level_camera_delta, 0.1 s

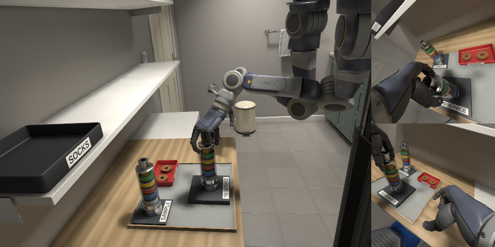R 116 452 995, 2 91 -42, -100 0 -5, 45, tips 15 6 125, 15 87 125, 6 44 74, -10 40 66, -21 39 59. L 32 422 764, 0 100 1, 89 -1 46, 64, tips 15 -7 125, 23 -86 125, 6 -86 126, -10 -40 66, -22 -39 60. Base. Camera 632, -4 40 92, 99 10 0

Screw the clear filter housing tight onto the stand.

R500500500500500500499t501500500i500500500m500500500r500500500l500500500 L499498500499445500501t500500500m500500500r500500499l500500500 B500500500
